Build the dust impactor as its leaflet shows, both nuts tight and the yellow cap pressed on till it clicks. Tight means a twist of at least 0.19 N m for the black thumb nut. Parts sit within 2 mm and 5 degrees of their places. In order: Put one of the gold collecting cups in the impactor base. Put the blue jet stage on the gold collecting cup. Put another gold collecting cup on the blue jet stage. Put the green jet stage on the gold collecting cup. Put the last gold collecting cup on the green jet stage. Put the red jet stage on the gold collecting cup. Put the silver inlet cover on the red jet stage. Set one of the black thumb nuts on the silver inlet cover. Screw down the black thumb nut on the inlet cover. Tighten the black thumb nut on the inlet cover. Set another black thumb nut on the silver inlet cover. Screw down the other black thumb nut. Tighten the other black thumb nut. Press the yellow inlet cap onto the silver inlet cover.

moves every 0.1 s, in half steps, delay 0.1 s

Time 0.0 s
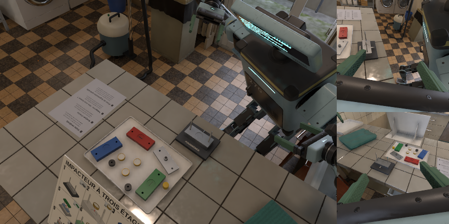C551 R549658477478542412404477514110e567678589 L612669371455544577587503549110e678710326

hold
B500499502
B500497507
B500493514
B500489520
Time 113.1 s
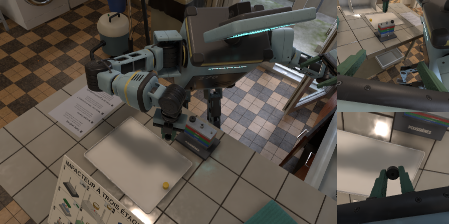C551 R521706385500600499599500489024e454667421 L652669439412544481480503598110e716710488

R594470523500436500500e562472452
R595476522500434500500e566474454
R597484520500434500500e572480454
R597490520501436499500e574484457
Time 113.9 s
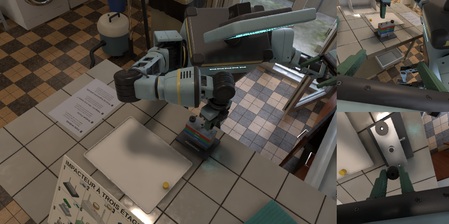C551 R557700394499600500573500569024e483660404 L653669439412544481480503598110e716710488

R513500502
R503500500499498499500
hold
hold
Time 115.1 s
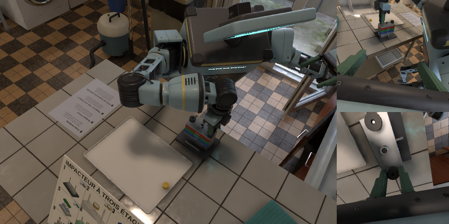C551 R559709394500600499570500571024e483663403 L652669439412544481480503598110e716710488

R500508500
hold
hold
R500504500500546500500
R500504500500592500500
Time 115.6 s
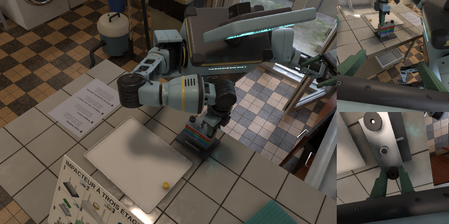C551 R559710394500600499573500569024e483663403 L652669439412544481480503598110e716710488

R500504500500610500500e501484504
R500504500501612499500
R500504500501612499500e497478508
R500504500499612499500
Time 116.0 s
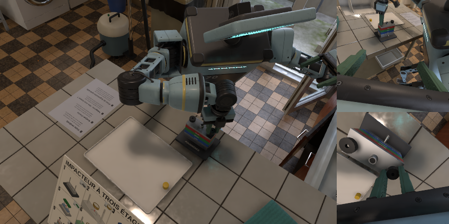C551 R559710394500600500600500495024e483659404 L652669439412544481480503598110e716710488

R500504500499612499500
R500504500500612497500e498484507
R500504500500614497500
R500504500499612499500e500478508
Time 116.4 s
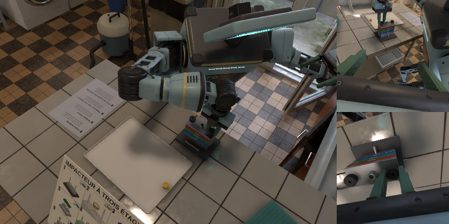C551 R559710394500600500564500423024e483655406 L652669439412544481480503598110e716710488

R500504500500612500500
R500504500500612500500e501476510
R500504500499612499500
R500504500499612499500
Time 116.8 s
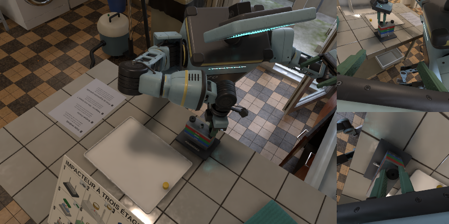C551 R559710394500600500486500401024e483651408 L652669439412544481480503598110e716710488

R497504500499612499500e502476511
R499504501500612500500
R499504501500612500500
R499504501501612499500e506474513
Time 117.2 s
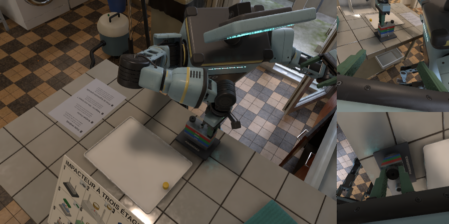C551 R559710394500600499417499444024e484646410 L653669439412544481480503598110e716710488

R499504501501612499500
R499504501500612500500
R499504501500610500500e509470516
R499504501501612499500
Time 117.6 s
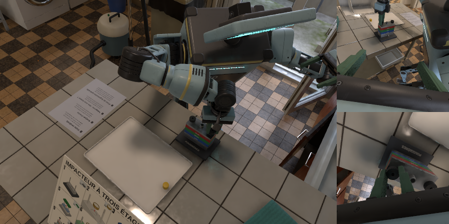C551 R559710394500600499403500522024e486640413 L653669439412544481480503598110e716710488

R499504501500612500500
R499504501500604500500
R499504501500566500500
R499504501500526500500
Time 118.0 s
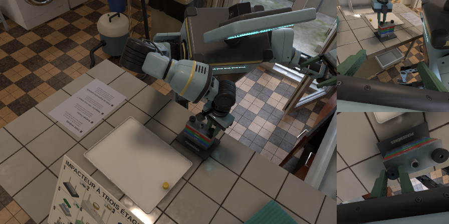C551 R559710394500600500445500584024e488635416 L653669439412544481480503598110e716710488

Re504492504
hold
hold
R499504501500500500510
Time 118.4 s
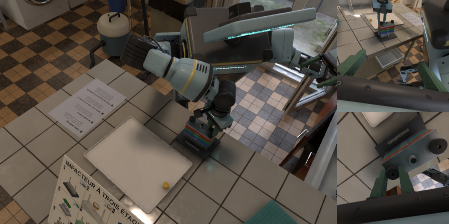C551 R559710394500600500449500586024e488634417 L653669439412544481480503598110e716710488

hold
hold
hold
R500500500500492500500
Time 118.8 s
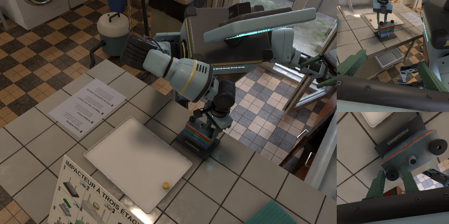C551 R559710394500600500449500586034e488634417 L652669439412544481480503598110e716710488

R501500501500454500500e480548472
R500500500500412500500e470588452
R499500496500392500500
R500500497500390500500
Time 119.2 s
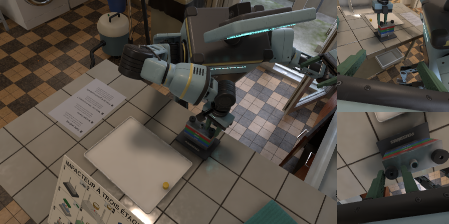C551 R559710394500600500417500556034e484646410 L652669439412544481480503598110e716710488

R501500501499390501500
R500500500499388501500
R500500500501388501500
R500502500501388501500e498520491
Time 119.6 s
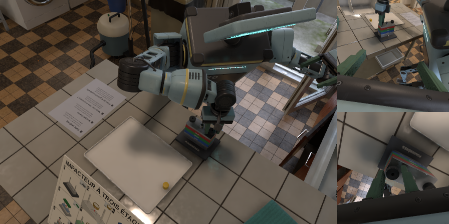C551 R559710394500600499403500477034e483653407 L653669439412544481480503598110e716710488

R500502500500390500500
R500500500500390500500
R500500500500388500500e499520493
R500500500500388500500
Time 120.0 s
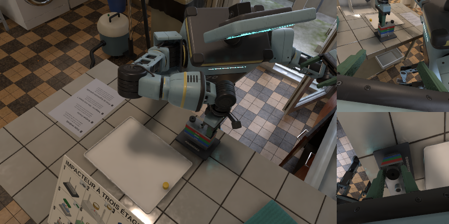C551 R559710394500600500452500412034e483657405 L652669439412544481480503598110e716710488

R500500500499392501500e500508497
R500500500500394503500
R500500500500392503500e503512494
R500500500500390500500
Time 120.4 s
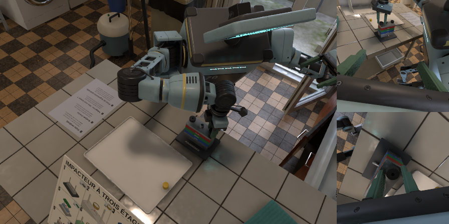C551 R559710394499600499531500405034e483660404 L652669439412544481480503598110e716710488

R500500500500390500500e500518494
R500500500501388501500
R500500500501388501500e502512496
R501500499500388500500
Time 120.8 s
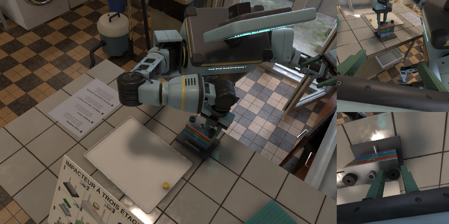C551 R559710394500600500591500459034e483663403 L652669439412544481480503598110e716710488

R500500500499390501500
R500502500500394503500
R500502500501432501500e499506499
R500500500500474500500
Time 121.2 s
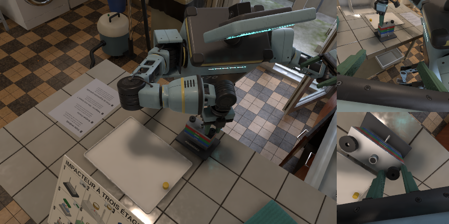C551 R559711394500600500594501535034e483666402 L652669439412544481480503598110e716710488

hold
R500498500500500500481
hold
hold
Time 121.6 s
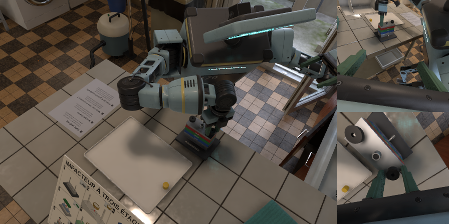C551 R559710394500600500592500540027e483666402 L652669439412544481480503598110e716710488

hold
R500502500500506500500
R500502500500542500500
R500502500500584500500
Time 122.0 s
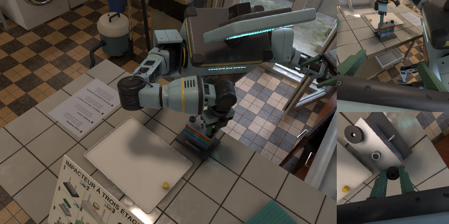C551 R559710394500600499594500535025e483666402 L652669439412544481480503598110e716710488

R500502500500606500500
R500502500499610499500e495480507
R500502500499612499500
R500502500500612497500
